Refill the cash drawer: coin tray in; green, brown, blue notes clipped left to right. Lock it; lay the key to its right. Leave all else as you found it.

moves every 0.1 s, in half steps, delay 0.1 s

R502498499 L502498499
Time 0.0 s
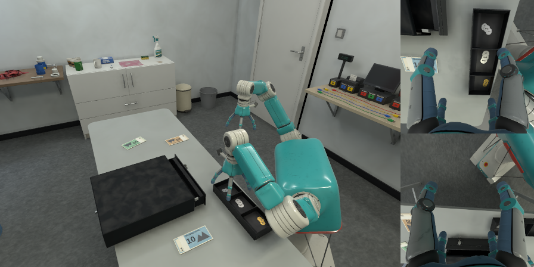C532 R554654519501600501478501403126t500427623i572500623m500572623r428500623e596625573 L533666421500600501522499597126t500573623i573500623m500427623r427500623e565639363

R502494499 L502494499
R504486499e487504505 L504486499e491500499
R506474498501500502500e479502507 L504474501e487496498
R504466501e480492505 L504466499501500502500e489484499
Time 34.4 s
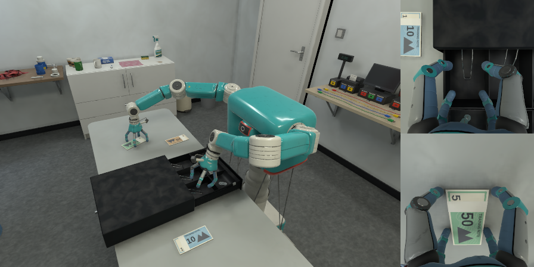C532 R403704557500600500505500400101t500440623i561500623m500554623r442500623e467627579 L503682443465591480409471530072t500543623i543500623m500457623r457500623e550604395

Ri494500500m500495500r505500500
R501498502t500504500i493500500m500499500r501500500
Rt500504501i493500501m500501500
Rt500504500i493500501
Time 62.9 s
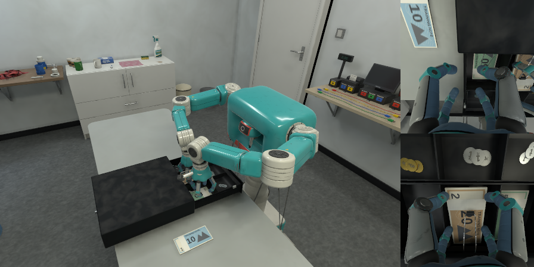C532 R492692465510599505471508405086t500450623i548500623m500549623r449500623e476632534 L505677427507600504404506528052t500533623i533500623m500468623r468500623e559612385

R500524506495502510500e496506508
R499524509496502508500
R499528509497502503500
R499524511
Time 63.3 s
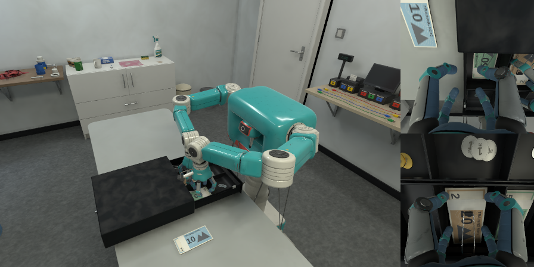C532 R492695464500600501472501404086t500450623i548500623m500549623r449500623e476633534 L505677427507600504404506528052t500533623i533500623m500468623r468500623e559612385

hold
hold
hold
hold
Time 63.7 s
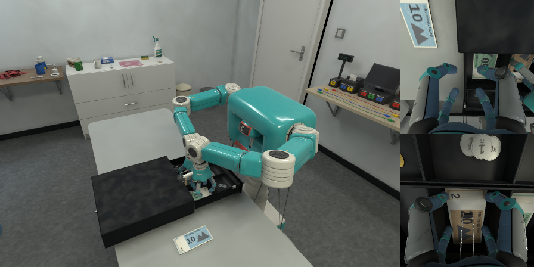C532 R492697464501600501473501404086t500450623i548500623m500549623r449500623e476633534 L505677427507600504404506528052t500533623i533500623m500468623r468500623e559612385

hold
R495502510
hold
L499498503
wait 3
R498494505t500517498i474500495m500473495r527500496 L500496494498488501500t500508500i508500500m500491500r491500500
R500484500t500509500i486500499m500485499r515500499 L499496484496474501500t500517500i516500500m500483500r483500500
R500464500t500499500i501500500m500500501r501500500 L498496469496456501500t500524500i523500500m500476500r476500500
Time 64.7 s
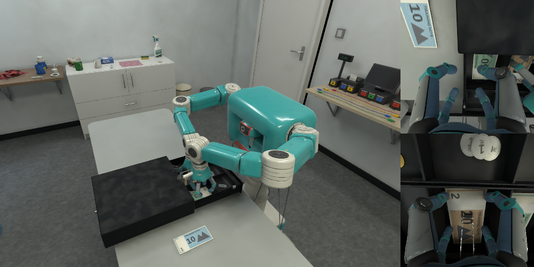C532 R492697464501600501472502404086t500450623i548500623m500549623r449500623e476633534 L505677426507600504403506523060t500537623i536500623m500464623r464500623e559612384

R501442504498502501500t500496500i506500500m500505500r496500500 L498496456494442502500t500526500i527500500m500473500r473500500
R500422506499490503500t500495500i508500500m500506500 L497498448494430500500t500525500i526500500m500474500r474500500
R498412511498476507500i506500500r496500500 L496498444494424500500t500516499
R491436522496454514500 L495498442494422502500m500492499r492500499e520492489
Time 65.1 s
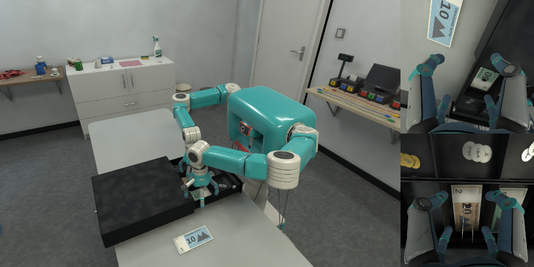C532 R491684465500600500476500403094t500446623i554500623m500554624r446500623e475625536 L503677417505600503403506478125t500569624i568500624m500432624r432500624e563611382

R486470532496432518500m500501500 L495500442495422504500e521492488
R483490537497422522500 L494508441495424504500e518498490
R483496536500422523500 L495522436494424502500
R483498536502422525500 L495538436496430501500
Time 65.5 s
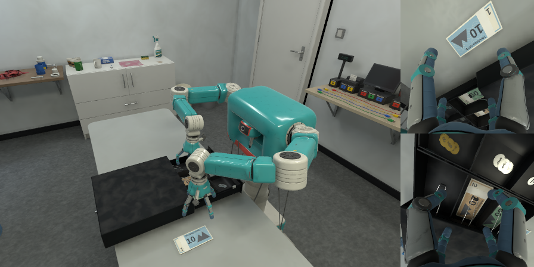C532 R488678471487599495525498403097t500445623i555500623m500555623r445500623e472621544 L502679404502600502430503428126t500573623i573500623m500428623r428500623e567611379

R483498536505422526500e489480542 L496550438497436503500
R481500538507424527500 L496544453497452503500
R481498538508424529500 L498528469499468503500
R481502538510428528500 L499512485
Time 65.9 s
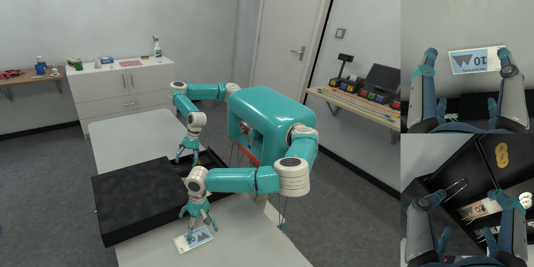C532 R483678479474596487573511433097t500445623i555500623m500555623r445500623e469617554 L501688392501600500466501406126t500573623i573500623m500428623r428500623e568615378

R481506538512438528500 L501502496498496501500
R485520531508458518500
R490530520505480509500
R497522510
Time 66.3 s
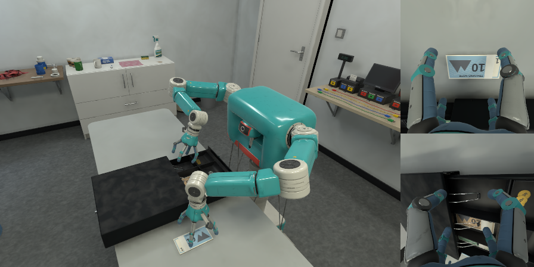C532 R479682486465592481590528467097t500445623i555500623m500555623r445500623e468618561 L501690390500600500470500405126t500573623i573500623m500428623r428500623e568616378

R501506502
R502498499498500501500
hold
R501496502500500500500
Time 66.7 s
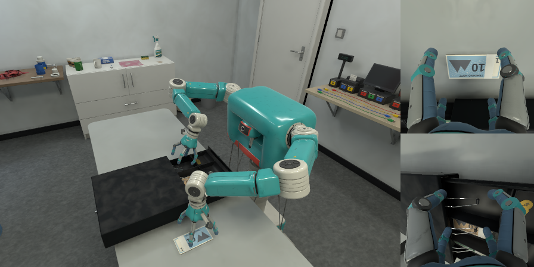C532 R479683486464591481590529468097t500445623i555500623m500555623r445500623e468619561 L501690390500600500470500405126t500573623i573500623m500428623r428500623e568616378

hold
hold
hold
L503502501t500494500i495500500m500505500r505500500
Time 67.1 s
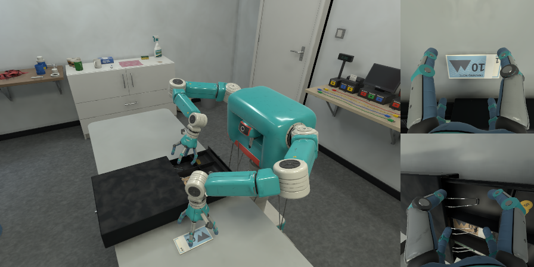C532 R479683486464591481590529468097t500445623i555500623m500555623r445500623e468618561 L501690390500600500470500405126t500573623i572500623m500428623r428500623e568616378

L503512501
L504526501t500495500m500505500r505500500
L504540501500498500500t500496500i496500500m500504500r504500500
L504544501i496500500m500504500r504500500
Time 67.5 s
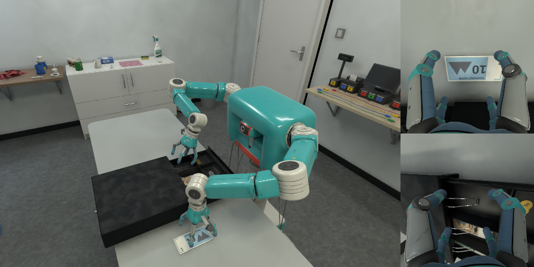C532 R479683486464591481590529468097t500445623i555500623m500555623r445500623e468618561 L501695391500600500470500405119t500566623i567500624m500434623r434500623e567618378

L504538499t500497500i496500500m500504500r504500500
L504530499t500497500i497500500m500504500r504500500
L503524501i497500500m500504500r504500500
L501514502t500497500i497500500m500504500r504500500
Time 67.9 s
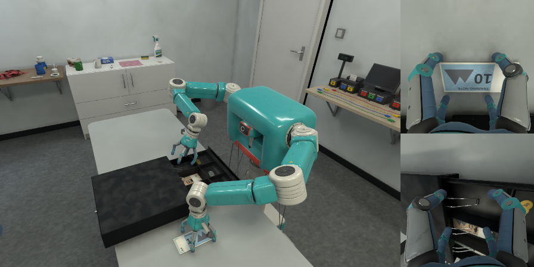C532 R479683486464591481590529468097t500445623i555500623m500555623r445500623e468618561 L501703390500600500471500404109t500562623i561500624m500440624r440500623e566622378

Lt500497500i497500500m500504500r504500500
Lt500497500i497500500m500504500r505500500
Lt500497500i497500500m500505500
R502498499 L502500499500500500500t500497500i496500500m500505500r505500500
Lt500497500m500505500r505500500
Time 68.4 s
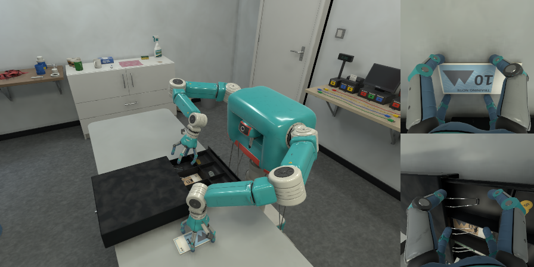C532 R479683486464591481590529468097t500445623i555500623m500555623r445500623e468618561 L501703391500600501471500404100t500557623i558500623m500444623r443500623e566623378

Lt500497500i496500500m500505500r506500500
Lt500497500i496500500m500506500r506500500
Lt500502500i495500500m500506500r501500500
Li499500500m500501501
L503498501t500494501i490500501m500510501r512500501
Lm500511501
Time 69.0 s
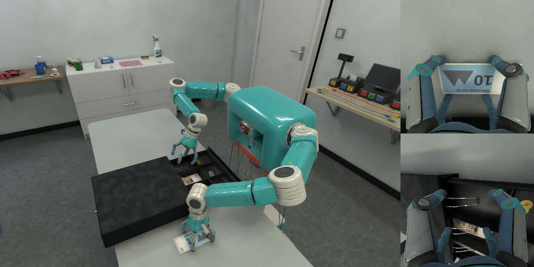C532 R479683486464591481590529468097t500445623i555500623m500555623r445500623e468619561 L501703391500600501471501404096t500557623i556500623m500447623r446500623e566623378

L502500499t500493500i490500500m500511500
Li490500500
hold
L502500499
Lt500493500i490500500m500511500r511500500
L504500499t500492500i489500500m500511499r512500499
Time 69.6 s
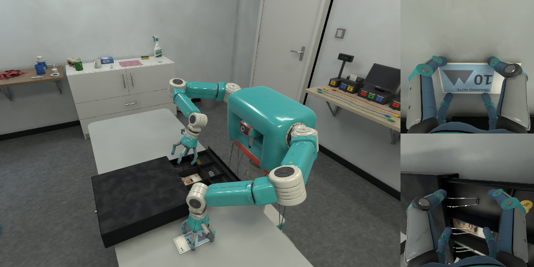C532 R479683486464591481590529468097t500445623i555500623m500555623r445500623e468619561 L501703391500600500470500404090t500554623i553500623m500450623r449500623e566622378

Lt500492500i488500500m500512499r513500499
L504502499t500493500i487500500m500513499r513500499
Lt500492500i485500500m500515499r515500499
Lt500491499i483500499m500516498r516500498
Lt500490499i482500499m500518498r518500498
R499498498t500509500i492500500m500493500r508500500 Lt500489500i480500499m500519498r519500498
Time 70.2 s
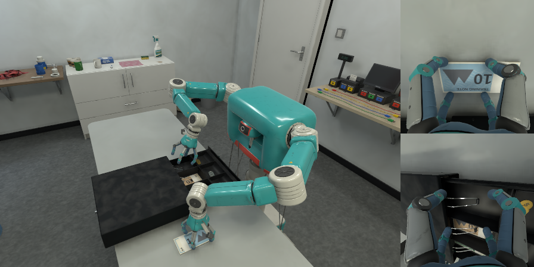C532 R479683486464591481590529468097t500445623i555500623m500555623r445500623e468619561 L501703391499600500470500404085t500550623i552500623m500452623r451500623e567622378

R497498492500502500500t500513500i489500500m500489500r511500500 L504498499t500488499i479500498m500521497r521500497
R494504489i489500500m500489500r511500500 L504496499t500487499i477500498m500522497r522500497
R493508492i488500500m500489500r512500500 L502494499t500486499i476500498m500524497r524500497
R492516496t500503500i488500500m500488500r512500500 L501488502t500484499i474500497m500525496r525500496
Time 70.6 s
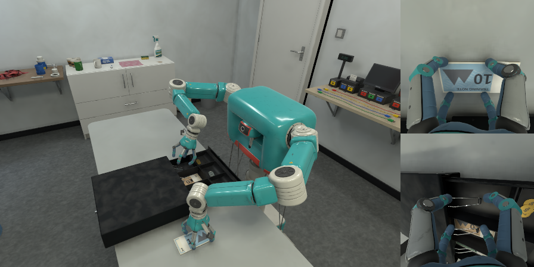C532 R477685484464591481590529467071t500457623i541500623m500542624r459500623e468619559 L501702390500600500471500404085t500550623i552500623m500452623r452500623e567622378

R492524496t500503500i490500500m500489500r510500500 L501480502t500483498i473500496m500527495r527500495
R489532493t500510500i495500500m500495500r505500500 L503472501t500482498i471500496m500528494r528500494
R487534492t500505500i497500500m500496500r503500500 L503464501t500481498i470500496m500530494r530500494
R487532494t500505500 L500468500
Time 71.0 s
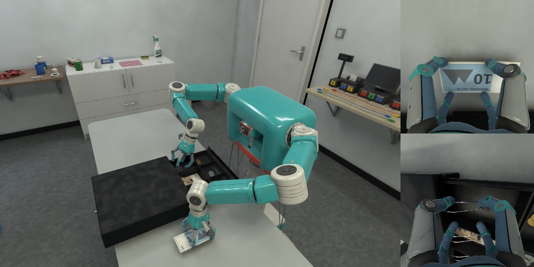C532 R475691483464592481590529467057t500464623i534500623m500535624r466500623e468624558 L501698390500600500470500404085t500550623i552500623m500452623r452500623e568620377

R490526495t500503499i494500499m500494499r506500499 L500480500
R492520496t500505499i492500498m500492498r508500498e501508496
R495512498t500501500i500500499m500500499r500500499
R497504499i503500500m500503500r497500500
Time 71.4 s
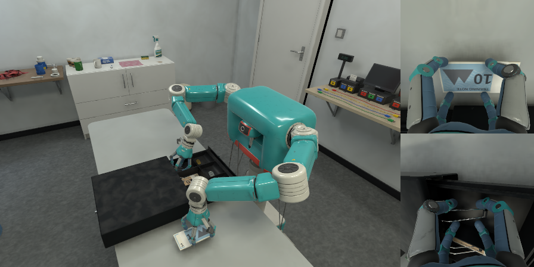C532 R473696482464591481590529467049t500468623i530500622m500530622r470500622e468626557 L501695390500600500471500404085t500550623i552500623m500452623r452500623e568619377

Ri504500501m500504501r496500501
hold
R503498501
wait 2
R500498500t500504500i496500500m500496500r504500500 L503472501
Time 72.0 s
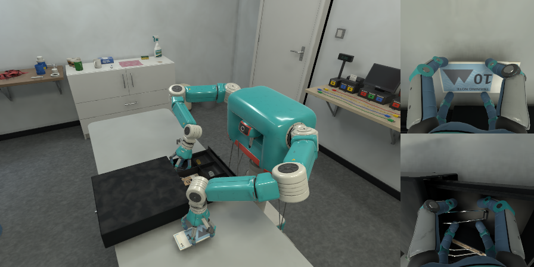C532 R473697482464591481590529467052t500467623i532500623m500533623r468500623e468626557 L501695390500600500471500404085t500550623i552500623m500452623r452500623e568619377

R500500500t500512500i488500500m500488500r512500500 L502444506
Rt500512500i488500500m500488500r512500500 L505414528500500500500
Rt500509500 L511408556501500497500
Rt500502498i496500498m500496498r504500498 L516434590501500497500
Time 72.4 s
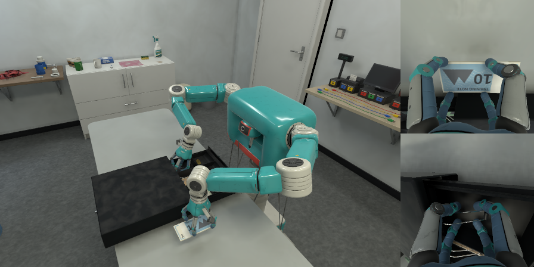C532 R472697482464591481590529467031t500477624i523500624m500522623r478500623e468627557 L502681396500600500471501404085t500550623i552500623m500452623r452500623e570611378

Rt500502498i497500498m500497498r502500498 L521472616502500495500
R502494499501500497500t500507498i493500498m500493498r507500498 L523492628
R504490501505500490500r506500499 L523496628501500497500e458486531
R504484501510500480500 L523498629503500497500e452488538
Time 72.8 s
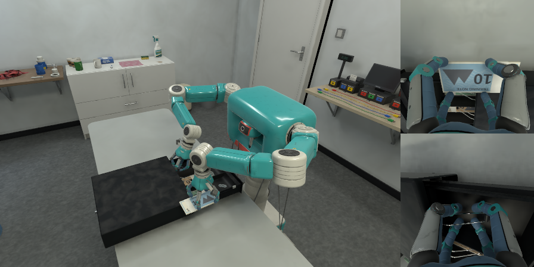C532 R473697482467593483591526467022t500481623i518500622m500516621r484500621e468626557 L507677422503600502470502404085t500550623i552500623m500452623r452500623e563607383

R504480501516500471500 L525498629502500495500e447490544
R504474499519500464500i499500500 L523498629502500495500e442494552
R501470497520500459500t500502499i498500499 L523500629e442492558
R501470497520498459500 L523502629503500497500
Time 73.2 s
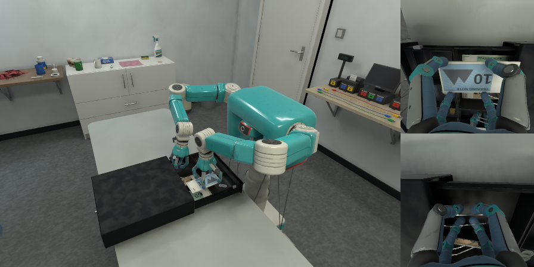C532 R473693483491600496595507469019t500482622i516500621m500515621r485500621e468625556 L512678450506600503471505405085t500550623i552500623m500452623r452500623e551605394

R501470496520498459500 L525502629503500497500
R501474496517500464500 L525504629503500497500
R501480496512500475500 L522504626501500497500
R501486497506498487500 L510506621
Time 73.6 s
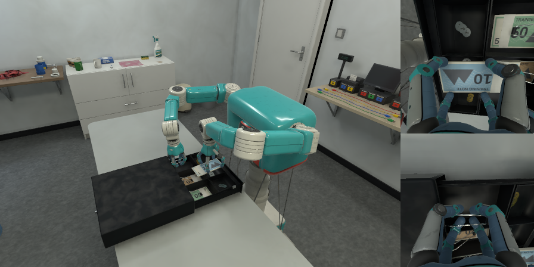C532 R474688483516598508594487469019t500482622i515500621m500514621r485500621e469626550 L516679477509600504471507405085t500550623i552500623m500452623r452500623e538605412

R503492497502498495500 L495512616502500499500
L474518596
L454520569
L441518531500500500500
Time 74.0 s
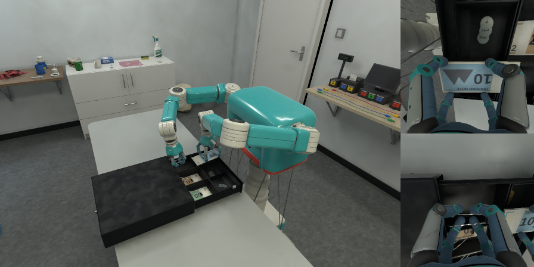C532 R474688483519598510594485469019t500482622i515500621m500514621r485500621e470626550 L511683498510599505471507405085t500550623i552500623m500452623r452500623e531610431

L441514499
L447510480
L459506478
L476502487
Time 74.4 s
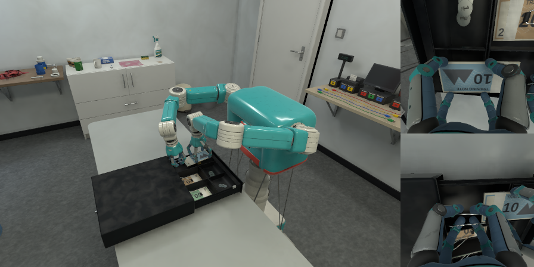C532 R474688483519598510594485469019t500482622i515500621m500514621r485500621e470626550 L498686495510599505471507405085t500550623i552500623m500452623r452500623e529615434

hold
L502496499
hold
hold
hold
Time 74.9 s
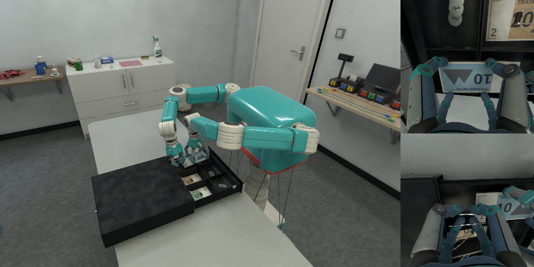C532 R474688483519598509594485469019t500482622i515500621m500514621r485500621e470626550 L498686495510599505471507405085t500550623i552500623m500452623r452500623e529615434

hold
hold
L502496499
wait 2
R501494497t500502499 L502496499
R501496497t500501500i499500500 L499496498
R501498497t500499500i501500500m500501500r499500500 L497496499
Rt500498500i502500500m500502500r497500500 L497496499
R502490499t500496500i504500500m500504500r496500500 L499496498
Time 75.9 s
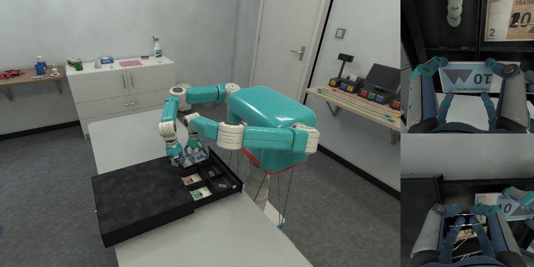C532 R474688483519598509594485469022t500480623i517500621m500515621r484500621e470626550 L497686495510599505471507405085t500550623i552500623m500452623r452500623e529615434

R502482499t500496500i505500500m500505500r495500500 L499496498
R498466501t500487500i515500501m500514501r486500501 L499496498
R492452507t500487500i516500501m500516502r485500502
R474450536t500488500i514500500m500515501r487500501 L500496500
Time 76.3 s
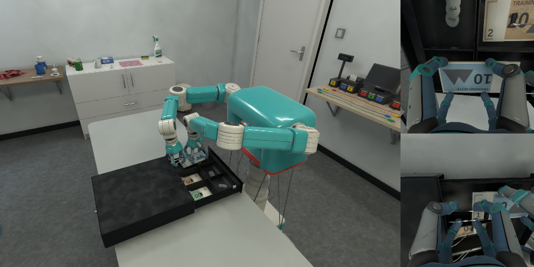C532 R473683483519598509594485469046t500468623i529500623m500527622r472500622e470624550 L497685494510599505471507405085t500550623i552500623m500452623r452500623e529615434

R461468571t500497500i506500500m500507501r494500501e489476565 L497498499
R448482594t500502500i500500501m500502500r498500500 L485500494502500499500
R445486604501500502500i497500500m500499500 L474502486503498497500
R448492602498500507500r501500500 L463504479502500495500
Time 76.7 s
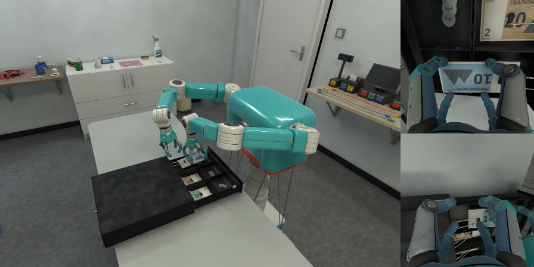C532 R461678504518598509594486469054t500466623i534500623m500534623r467500623e467620567 L493686492511599506472509405085t500550623i552500623m500452623r452500623e529616433

R454496594494500513500t500501500 L456506477502500495500
R467496571493500515500t500501500e511486576 L456504477502500495500
R481496544494500513500 L459504478
R494496519496498508500 L464508481
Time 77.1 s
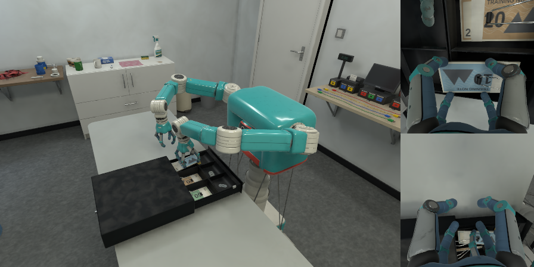C532 R454678517508600504595493470053t500467623i533500623m500533623r467500623e469618584 L483688487514599508472511405085t500550623i552500623m500452623r452500623e528621436

L469512483499500504500
R500498500 L482518489495500510500
L494522496493500515500
L501522502493500515500
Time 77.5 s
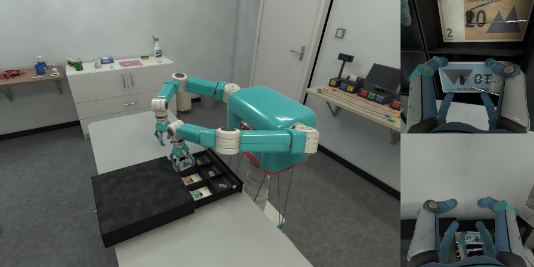C532 R454678517508600504595494470053t500467623i533500623m500533623r467500623e469618585 L479693485507600504471506405085t500550623i552500623m500452623r452500623e528623437

L503518501493500511500
L503516501496500508500
L503514501498500505500
L503508501
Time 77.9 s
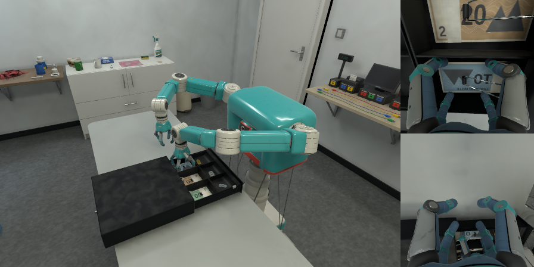C532 R454678517508600504595494470053t500467623i533500623m500533623r467500623e469618585 L479697485502600501471502404085t500550623i552500623m500452623r452500623e528623437

L503500501
hold
L502498499500500500500
hold
Rt500504500i496500500m500496500r504500500 L503496501m500529494
Rt500503499m500496499r504500499 L501488502t500487499i477500498m500521497r522500497
Rt500504499i493500499m500493498r507500498 L501476502t500497500i491500500m500506500r506500500
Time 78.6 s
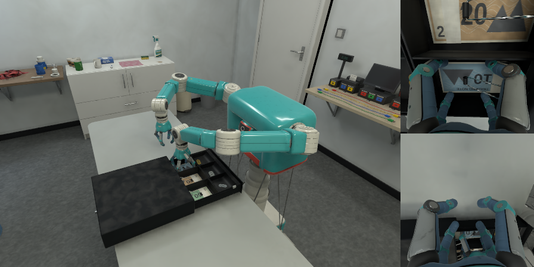C532 R454678517508600504595494470048t500470623i531500623m500531623r470500623e469618585 L480696485502600501471502404085t500550623i552500623m500452623r452500623e528623437

Rt500501500i499500500m500499500r501500500 L502458499t500504500i501500500m500495500r495500500
R504496501499500503500t500503500i495500499m500495499r505500499 L506440498t500505500i503500500m500493500r493500500
R516496499492502513500t500500501i501500501m500501501r499500501 L519420493m500492500
R533496493486502528500t500502500i496500500m500497500r503500500 L540412486m500496500
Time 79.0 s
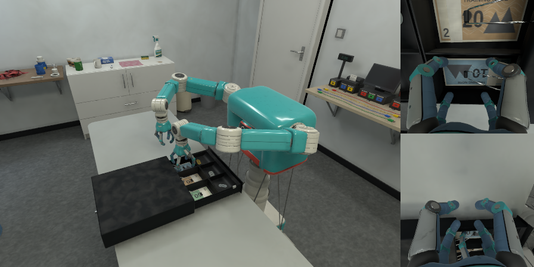C532 R454678517506600503595495470042t500472622i527500622m500527622r473500622e469617586 L480687485502600501471502404093t500554623i553500623m500447623r447500624e529616434

R553496488478500546500t500499501i502500501m500502501r498500501 L573442473498500501500i501500500r499500500
R566496484472500554500 L605482462
R565496486474500547500 L620504455
R553494488481498532500 L622506454500500500500
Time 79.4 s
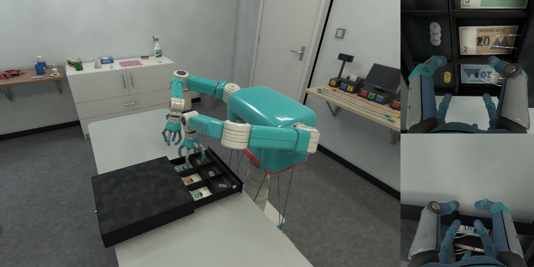C532 R465677514473595486592522469043t500472623i528500623m500528623r472500623e471616592 L498678478501600500471501404097t500555623i555500623m500445624r445500623e536605418

R529496492491500516500 L620506455
R510498499498500505500 L620506456498502501500
L618506457
R501498502500500500500 L611504460
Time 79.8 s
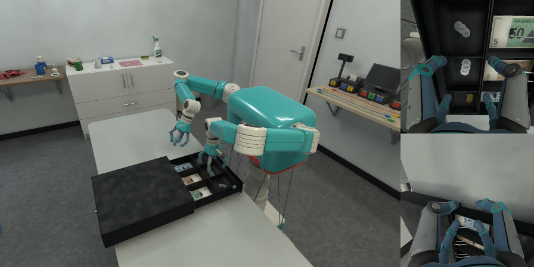C532 R470677512463591480590530468044t500471623i528500623m500529623r472500623e471616592 L526680467500600500470500404097t500555623i555500623m500445624r445500623e545600403

L590504467
L562502479
L533500491
hold
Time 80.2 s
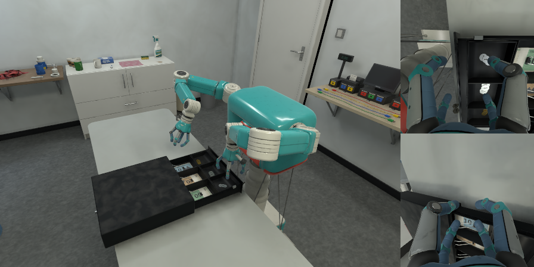C532 R470677512463591480590530467044t500471623i528500623m500529623r472500623e471616592 L541681462500600500470500405097t500555623i555500623m500445624r445500623e551599397

hold
hold
hold
R503496497499500503500 Lt500495500i496500500m500503500r503500500
R506496492 L500500500t500487500i488500500m500511500r511500500
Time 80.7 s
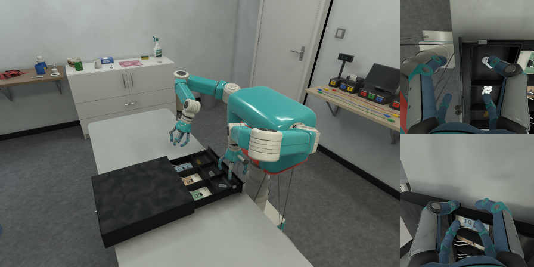C532 R470677512462590480590530467044t500471623i528500623m500529623r472500623e471616591 L541681462501600500470500405095t500554623i554500623m500445623r446500623e550599397

R508498487498500505500 L500514500r511500500
R509498484496500506500 L502528499i488500500m500511500r511500500
R512500481496500508500 L499536498t500497500i488500500m500512500r512500500
R515498476495500510500 L495536498499500503500t500498500i488500500m500512500r512500500
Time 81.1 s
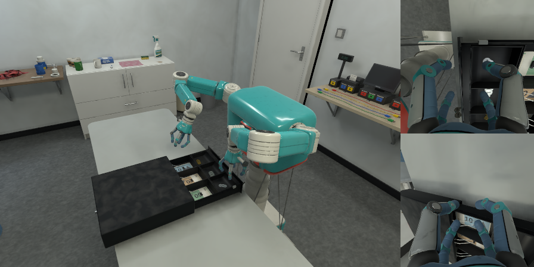C532 R471677509459589478589532467044t500471623i528500623m500529623r472500623e470617587 L541685462501600500470500405073t500542623i542500623m500457624r457500623e549603397

R516498473495500510500 L482520491495500510500t500491500i495500500m500507500r505500500
R517498471493500511500 L469502485493500515500t500490500i495500500m500506500r506500500e498492507
R519500470494500513500 L454494476488498525500t500495500i499500500m500501500e501480508
R519500470494500513500 L443492469482500534500t500499499i496500499m500504499r503500499
